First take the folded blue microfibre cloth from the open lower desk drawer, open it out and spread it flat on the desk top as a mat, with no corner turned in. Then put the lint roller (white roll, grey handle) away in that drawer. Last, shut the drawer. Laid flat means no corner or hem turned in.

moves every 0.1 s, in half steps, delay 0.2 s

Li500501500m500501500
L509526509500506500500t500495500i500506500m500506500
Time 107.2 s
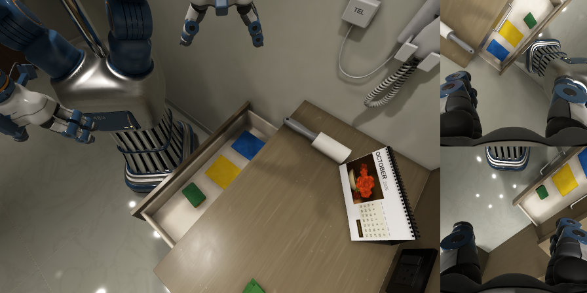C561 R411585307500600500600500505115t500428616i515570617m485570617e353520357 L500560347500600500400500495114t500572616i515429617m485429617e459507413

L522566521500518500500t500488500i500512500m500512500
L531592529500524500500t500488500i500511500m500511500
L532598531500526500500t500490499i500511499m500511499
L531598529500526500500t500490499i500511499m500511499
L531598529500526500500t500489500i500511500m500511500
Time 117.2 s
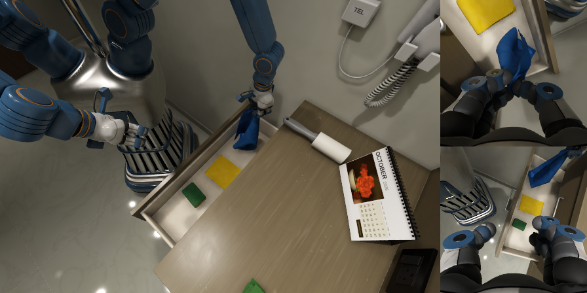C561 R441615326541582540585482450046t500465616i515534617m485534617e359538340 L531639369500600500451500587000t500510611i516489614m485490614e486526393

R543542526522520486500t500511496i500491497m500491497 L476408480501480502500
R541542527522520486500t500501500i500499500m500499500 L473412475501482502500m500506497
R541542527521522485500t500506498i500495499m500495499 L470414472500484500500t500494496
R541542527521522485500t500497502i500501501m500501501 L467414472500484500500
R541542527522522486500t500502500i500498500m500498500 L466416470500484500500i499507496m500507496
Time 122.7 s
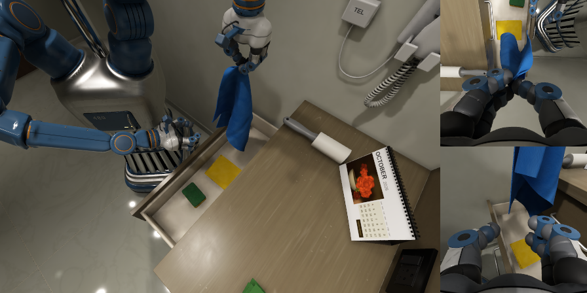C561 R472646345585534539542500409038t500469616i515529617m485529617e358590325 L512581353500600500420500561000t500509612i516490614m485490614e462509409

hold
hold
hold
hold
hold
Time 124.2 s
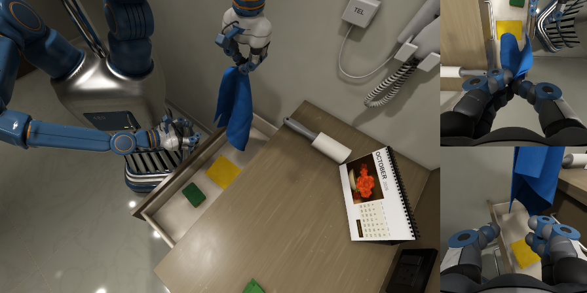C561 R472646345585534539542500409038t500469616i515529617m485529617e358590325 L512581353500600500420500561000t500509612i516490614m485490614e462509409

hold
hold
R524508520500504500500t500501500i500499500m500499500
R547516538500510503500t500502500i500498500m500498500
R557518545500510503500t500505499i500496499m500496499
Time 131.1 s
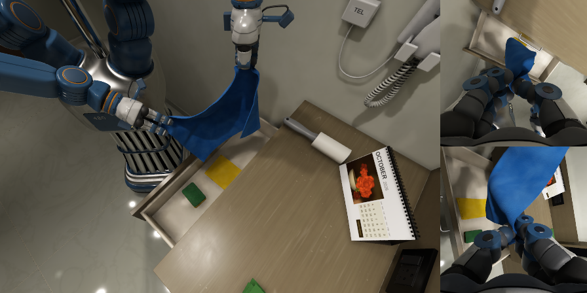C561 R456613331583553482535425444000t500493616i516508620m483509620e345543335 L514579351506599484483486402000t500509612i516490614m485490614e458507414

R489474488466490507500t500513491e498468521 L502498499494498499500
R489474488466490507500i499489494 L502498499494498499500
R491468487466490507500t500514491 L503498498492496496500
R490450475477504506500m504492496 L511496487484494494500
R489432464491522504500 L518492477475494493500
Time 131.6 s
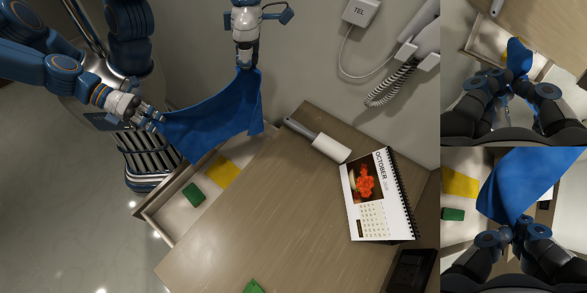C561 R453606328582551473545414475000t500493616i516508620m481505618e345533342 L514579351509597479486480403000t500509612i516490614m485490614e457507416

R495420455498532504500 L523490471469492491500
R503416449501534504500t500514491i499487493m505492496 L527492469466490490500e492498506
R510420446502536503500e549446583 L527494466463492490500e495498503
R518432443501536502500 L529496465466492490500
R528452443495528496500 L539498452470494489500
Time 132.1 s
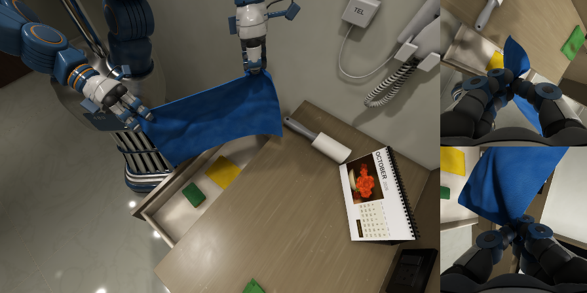C561 R452586316571552453543415471000t500495616i516509620m480505618e352516362 L520577344518588456490457410000t500509612i516490614m485490614e455507418

R534472444489520491500 L549502438473498490500
R540492439486516488500m505491495 L553506430476500490500
R547500439486514488500 L555506429477500489500
R551504441486514488500 L554506432475500489500
R552504443485514486500 L554506432475500489500
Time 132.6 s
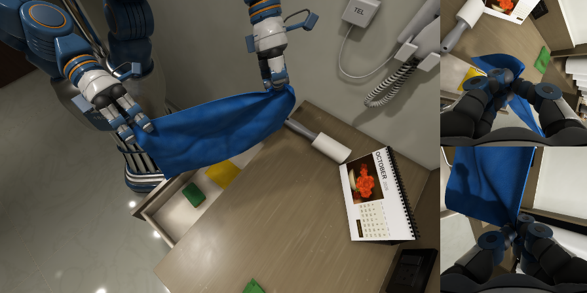C561 R461577300562544435531410469000t500495616i516509620m480505618e365520361 L532578328527571435488436424000t500509612i516490614m485490614e464510408

R551504441485514486500 L556508430475500489500
R550506440486514488500 L553506430476500490500
R545506446489512491500 L547504439479500491500
R537504456491508491500 L538502450483500493500
R527502466 L529502462488500494500
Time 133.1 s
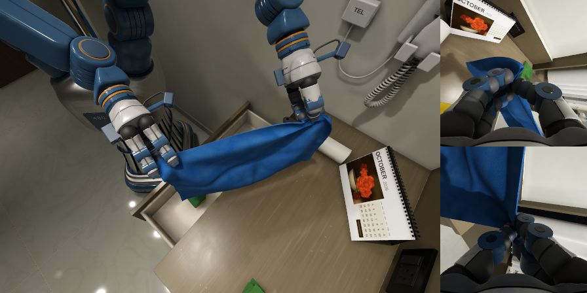C561 R475579284557528423517404477000t500495616i516509620m480505618e380533353 L547580310533553422481422440000t500509612i516490614m484490614e475518394

R520502473 L522500472492500496500
R512502486 L511500485
hold
R498498501
hold
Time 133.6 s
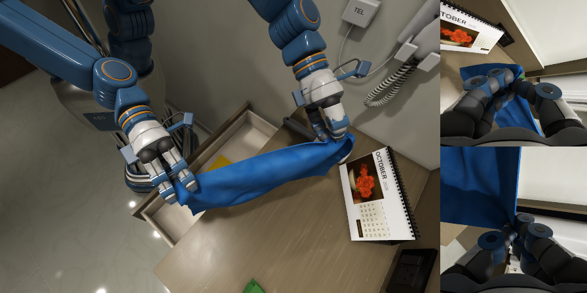C561 R481580277555525421514403480000t500495616i516509620m480505618e385540352 L553581302534546418479419446000t500509612i516490614m484490614e479522389

hold
hold
hold
hold
hold
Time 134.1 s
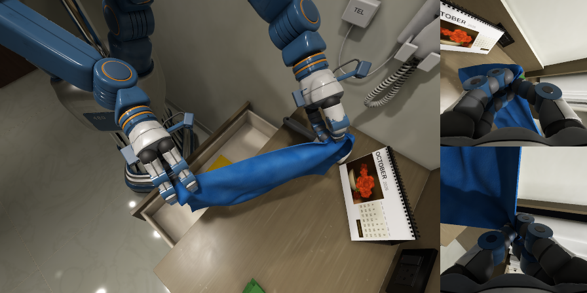C561 R481579277556524421514403480000t500495616i516509620m480505618e385540352 L553581302534545418478419446000t500509612i516490614m484490614e479522389

hold
hold
hold
hold
hold
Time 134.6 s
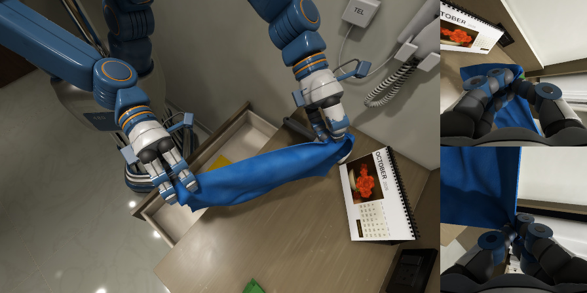C561 R481579277556524421514403480000t500495616i516509620m480505618e385539352 L553581302534545418479419446000t500509612i516490614m484490614e479522389

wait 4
R516504461 L516502461
R531508423 L532506425
R535514418 L533512420
R528508436 L527510439
R522500452 L522502452
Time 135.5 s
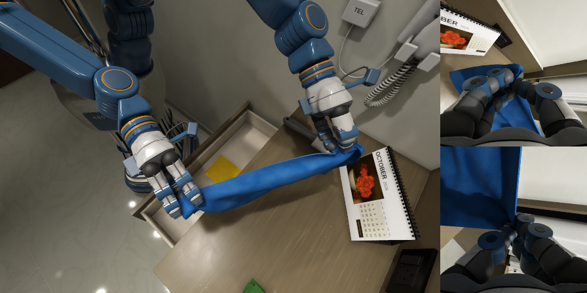C561 R485581266555525420514403479000t500495616i516509620m480505618e392551349 L557582292534546418479419446000t500509612i516490614m484490614e483529380

R513516473 L512516469500500500500
R498548504502500503500e495506493 L500544497503500500500
R486560532503500505500 L490558524503500500500
R479568550505500504500 L485564540503500500500
R476582556507500503500 L482576547504500502500
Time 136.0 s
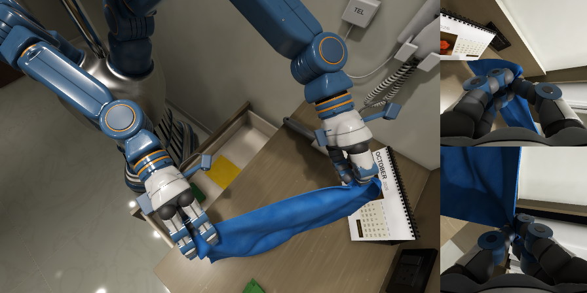C561 R488588259555527421515404478000t500495616i516509620m480505618e395559348 L560590284534547418479419445000t500509612i516490614m484490614e486535375

R474588560513500508500 L478584552511500505500
R472584567522500514500 L473582561517500507500
R470578571527500520500 L468576572520500508500
R470580571528500522500 L470576578521500509500
R471580570528500519500e497486507 L469576577521500509500
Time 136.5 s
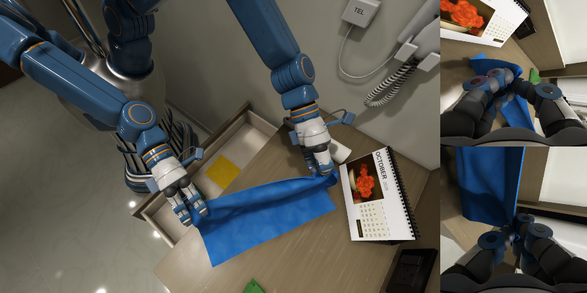C561 R481610276552541425523409466000t500495616i516509620m480505618e391551348 L554610298532556423482424437000t500509612i516490614m484490614e488534380

R468578569528502519500e497492502 L468574575521500509500
R471564563524500517500 L470560568517500507500
R478546555517500513500 L474546560512500506500
R481536548511500509500 L477536553509500506500
R483532544509500506500 L477530551508500504500
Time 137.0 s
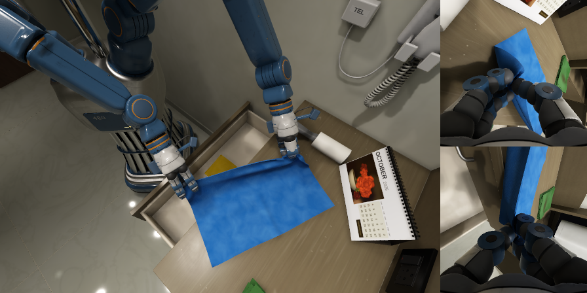C561 R473630294543565438537424446000t500495616i516509620m480505618e391549350 L546629318528571435487435425000t500509612i516490614m484490614e489533384

R488520531508500504500 L484518536506500501500
R495506513
L500502503t500494496
hold
L500500500
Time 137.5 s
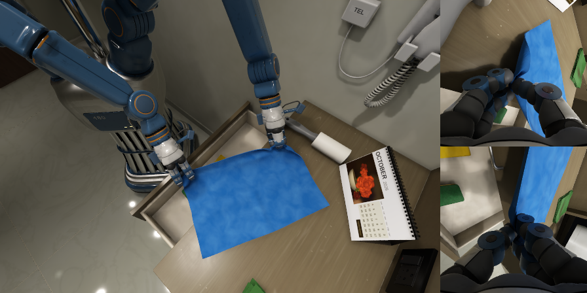C561 R470635302540571442540430442000t500495616i516509620m480505618e391548350 L542634327526574438489439422000t500509612i516490614m484490614e489532385

hold
Lt500496498i499504498m500504498
Lt500504501i499497500m500497500
Lt500512504i499489503m500490503
Lt500514504i499488503m501488503
Lt500512504i499489503
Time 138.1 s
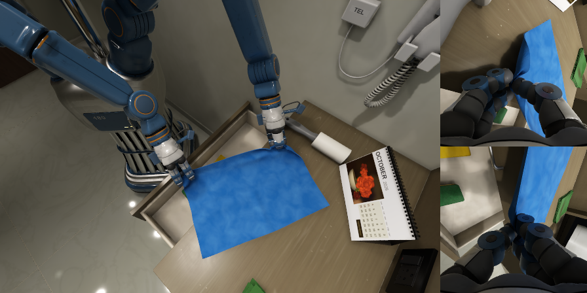C561 R470635301540571442540430442000t500495616i516509620m480505618e391548350 L542635327526574438489439422006t500515614i516486615m484486616e489532385

Lt500507501
hold
Li500499500
L498496511m500499500
L497494530
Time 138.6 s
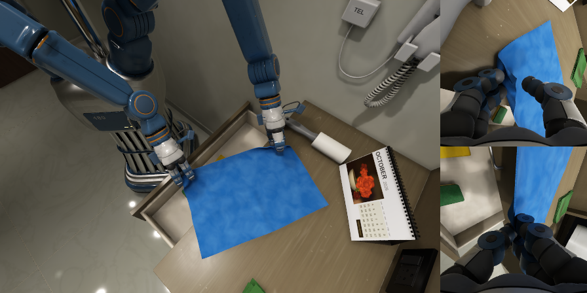C561 R470635301540571442540430442000t500495616i516509620m480505618e391548350 L542635327526574438489439422023t500524616i515477618m485478618e489532385

L492486537502504499500t500503500i500497500m500497500
L489478533505510497500
L487466519507516493500m500497500
L485458506512524489500
L482456496515530487500
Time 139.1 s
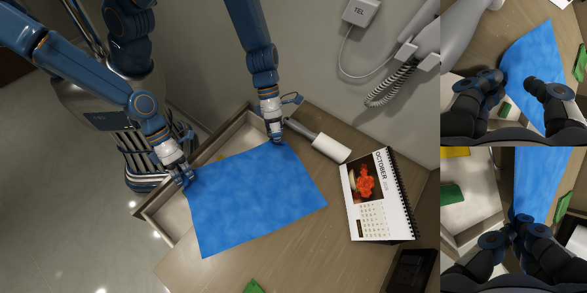C561 R470635301540571442540430442000t500495616i516509620m480505618e391548350 L540630334524575439481442421028t500526616i515475617m485476618e486527390

L483460487514530485500i500499500
L485470479514530485500t500506500i500494500m500494500
L487480472514530485500t500511500i500489500m500489500
L486490460514530485500
L486500453514530485500
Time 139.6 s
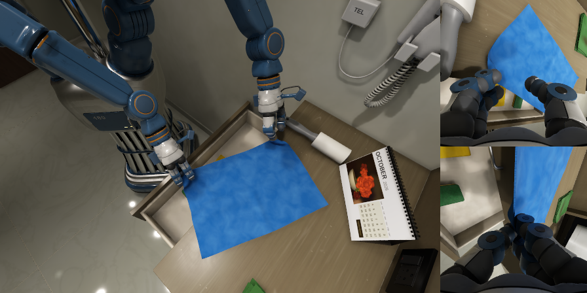C561 R470635302540571442540430442000t500495616i516509620m480505618e391548350 L536620330518580443452457424038t500531616i515471617m485471618e480522390

L487504448514530485500
L487506448515530487500
L486506446515530487500
L486506446514530485500
L488506445514530485500
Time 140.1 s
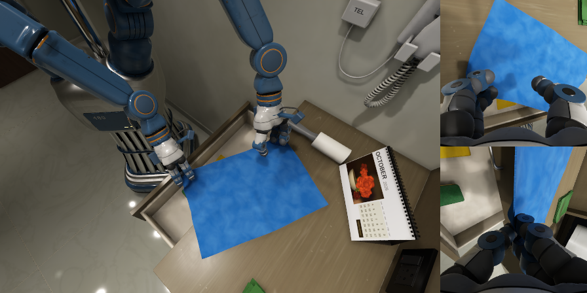C561 R470635301540571442540430442000t500495616i516509620m480505618e391548350 L532621316514586450427475436051t500538616i515464618m485464618e478525380

L489506447512530486500
L486508446512530486500
L487508448514530485500
L486506446514530485500
L486506446514530485500
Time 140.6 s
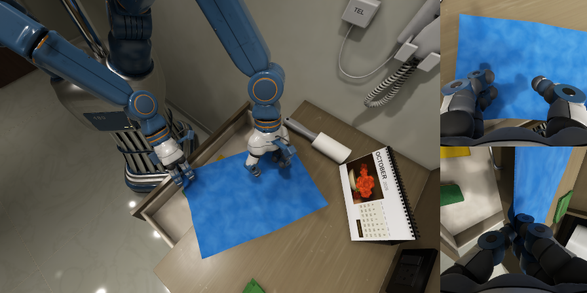C561 R470635301540571442540430442000t500495616i516509620m480505618e391548350 L529623301513590458410493458051t500538616i515464618m485464618e475531367

L487506448514530485500
L489506447514530485500
L491504460509522489500
L496502483
hold
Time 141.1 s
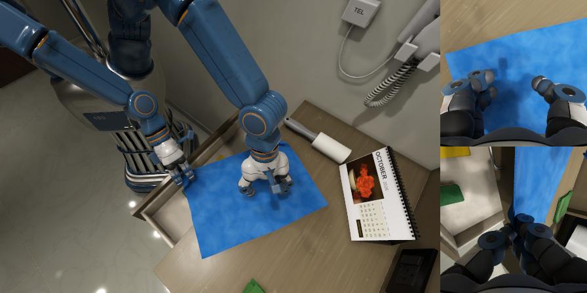C561 R470635301540571442540430442000t500495616i516509620m480505618e391548350 L526625287515593465402509483051t500538616i515464618m485464618e471538356

hold
hold
L499502498
L492512486500498500500
L486524470500496500500
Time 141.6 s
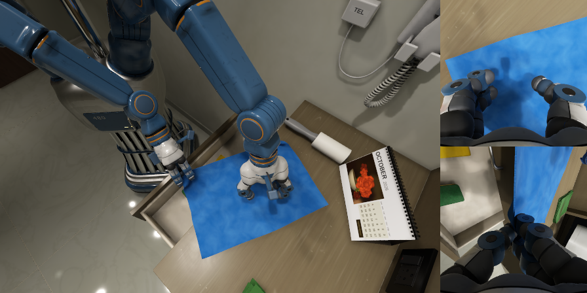C561 R470635301540571442540430442000t500495616i516509620m480505618e391548350 L525625287515593465402509484051t500538616i515464618m485464618e471538356

L486532466
L489536474500498500500
L492534486
L498532497
L500526500
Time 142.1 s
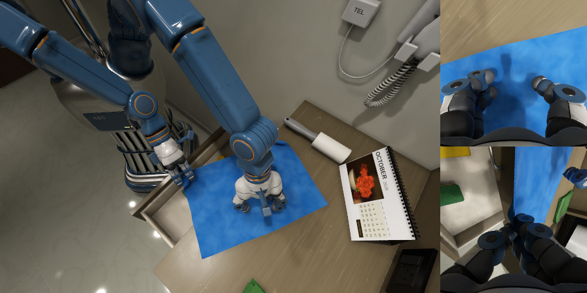C561 R470635301540571442540430442000t500495616i516509620m480505618e391548350 L522635280515593466402509481051t500538616i515464618m485464618e470545349

L500520500
R498500501e517492520
Re528484539
R501500502e533484546
Re533488546 Lt500501501
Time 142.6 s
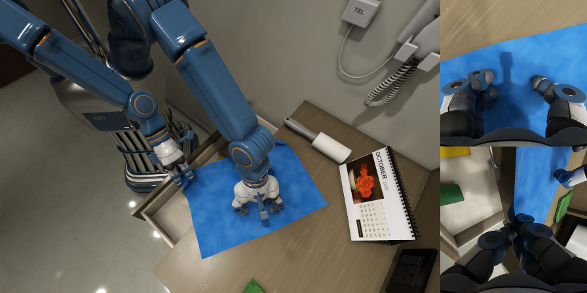C561 R470635302540571442540429442000t500495616i516509620m480505618e394546354 L522638280515593466402509481051t500537615i515464618m485464618e471548349

Re534492547
Re535496549
Re532498548
R504498495500498500500 L504502502500496500500
R505498489500494500500 L510502503500492500500
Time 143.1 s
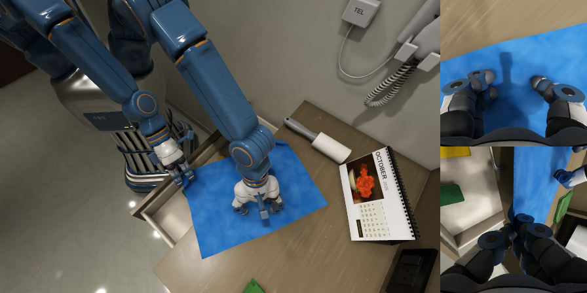C561 R470635302541571442540429442000t500495616i516509620m480505618e403544367 L522638280515593466402509481051t500537616i515464618m485464618e471548349

R507500483497490500500e501508492 L518502504502490499500t500501500
R513500481497488500500e504512492 L523502505502486499500
R518500480500486500500e501516487 L527504507500484500500
R516498478500486500500e497516482 L527502507500484500500
R518498480499486498500e498516484 L527502510502486499500t500499500
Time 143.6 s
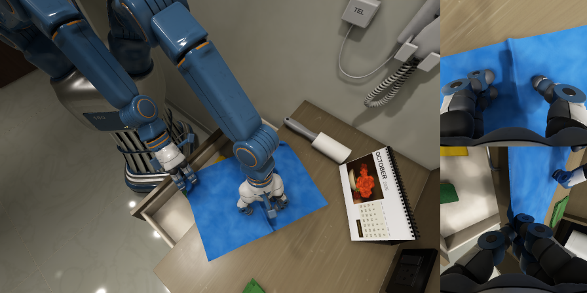C561 R473635297546570446545429446000t500495616i516509620m480505618e404547366 L527638281518593467405509471053t500539616i515464618m485464618e471549348

R522496482499486498500 L528502512500486497500
R522498482499486498500 L529502513500484497500
R522498482499486498500 L529504513502484499500t500498500
R523500476499486498500 L529504509500484500500
R527500473500486500500 L532502504500484500500
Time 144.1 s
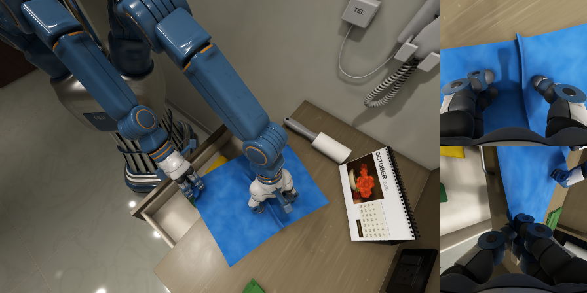C561 R479635291554569452552428454000t500495616i516509620m480505618e404552362 L534638283523593471410509457052t500539616i515464618m485464618e472552347

R527498466500486500500 L532502497502484499500
R523498459499484498500 L525502487502486499500
R514498448499486498500 L520502480500486497500t500499500
R513498446499486498500 L514502475499484498500
R512498455499488498500 L511502477500486500500
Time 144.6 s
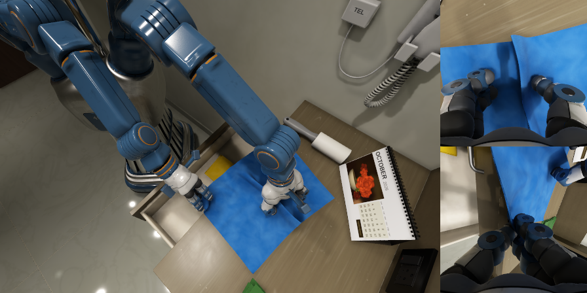C561 R485635280560569460557427462000t500495616i516509620m480504618e407565358 L541638281527593474417509445051t500537616i515464618m485464618e473560344

R508500463499490498500 L506502481500490500500
R504500478 L502502489
R501500492 L502502496t500501500
L501502502502498499500
Lt500502500
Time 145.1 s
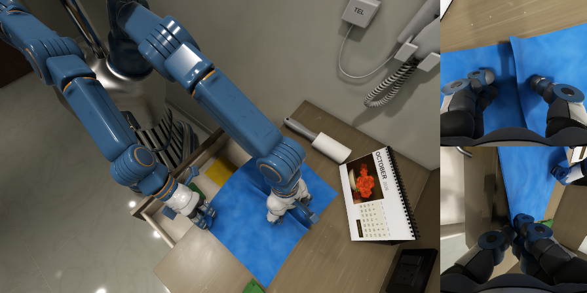C561 R486635273563568463559427466000t500495616i516509620m480504618e404577351 L542638277528593476420509440050t500537616i515464618m485464618e474566343

L500502500
hold
hold
hold
L500504500498500501500
Lt500504501i500497500m500497500
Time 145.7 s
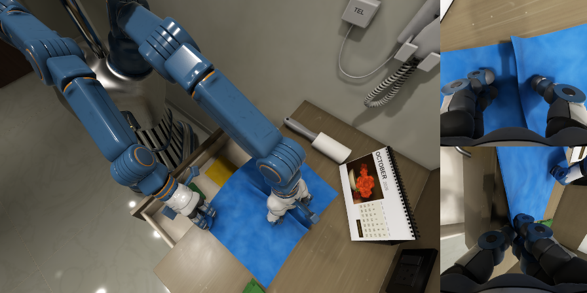C561 R486635273563568463559427466000t500495616i516509620m480504618e404577351 L543638277529593476421509439051t500537616i515464618m485464618e474566342

L502504503498498501500t500505501
L503504505498496501500
L502504506500494500500t500508500i500496500m500495500
L502504506500494500500i500498500
L503504505500494500500t500510499i500494500m499492499
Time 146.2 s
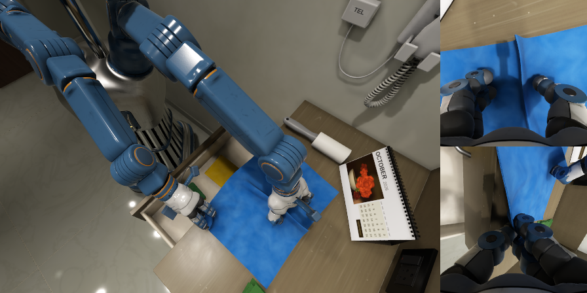C561 R486635273563568463559427466000t500495616i516509620m480504618e404577351 L543638278529593476423507437059t500542616i515460618m485460618e474566343

L503504505500494500500t500507500i500497500m499494500
L503504505500494500500t500510499i500493500m499491499
L502504506500496500500t500507500i500496500
L502504506500496500500t500510499i500493500m499490499
L502502506500494500500i500495500
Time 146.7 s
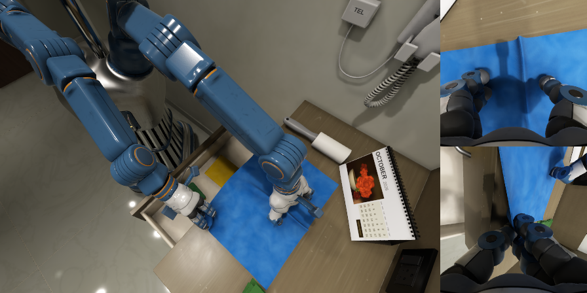C561 R486635273563568463559427466000t500495616i516509620m480504618e404577351 L544638280529593476426506433076t500552615i515454618m485451617e474565343

L505502507t500509499i500494499m500491499
L505502507500496500500i500495500m500493500
L502500506498496501500t500507500i500494500m500492500
L502500506498494501500i500495500
L503500505t500505500i500494500m500493499
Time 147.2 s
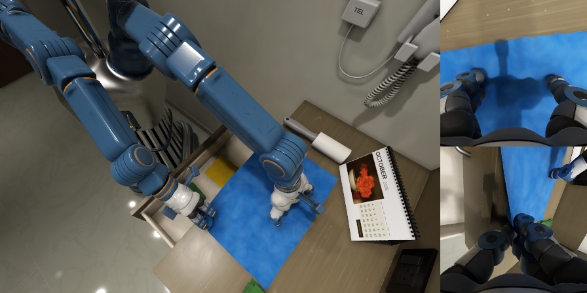C561 R486635273563568463559427466000t500495616i516509620m480504618e404577351 L545639281530593477429505430095t500562615i515447618m485441617e474565343

L503500505500496500500i500496500m500495499
Lt500501501m500497500
Lt500499501i500501500m500501501
Lt500493502i500504500m500507502
Lt500487502i500508500m500511502
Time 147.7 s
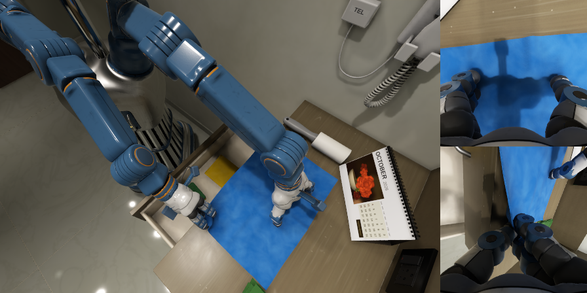C561 R486635273563568463559427466000t500495616i516509620m480504618e404577351 L546639282530593477431505428103t500565615i515443618m485436616e474565343

L501500502t500482502i500511501m500515502
hold
Lt500491500i500506500m500508500
Lt500497499
Li500502499m499504499
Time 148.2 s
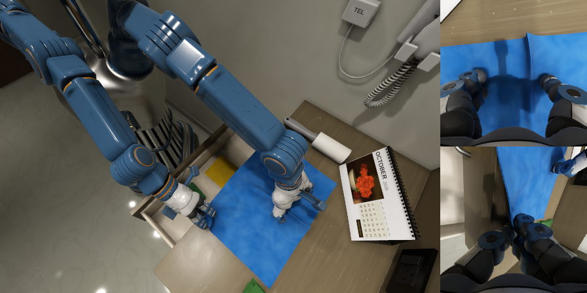C561 R486635273563568463559427466000t500495616i516509620m480504618e404577351 L546638282530593477431505428075t500549617i515453618m485449618e474564343

Lt500499499i500502499m499504499
hold
L500494500
L500480500i500502500
L499472498t500494500i500507500m500507500
L495472496t500488500i500510500m500512500
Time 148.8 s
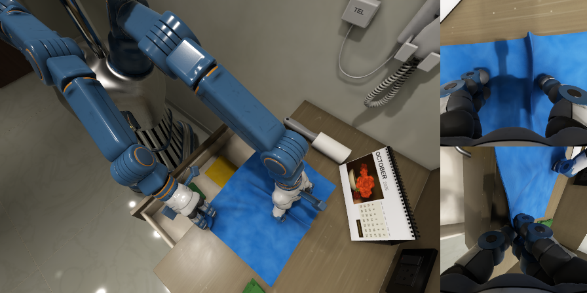C561 R486635273563568463559427466000t500495616i516509620m480504618e404577351 L546637282530593478431505428071t500548616i515456617m485453617e474563343

L492480489502504499500t500488500i500505500m500512500
L490488483503510498500t500495500i500505500m500505500
L489496481503516498500t500496500i500504500m500505500
L489502478503516498500t500495498i500504499m500503499
L491510484503512498500t500498500i500501500m500501500
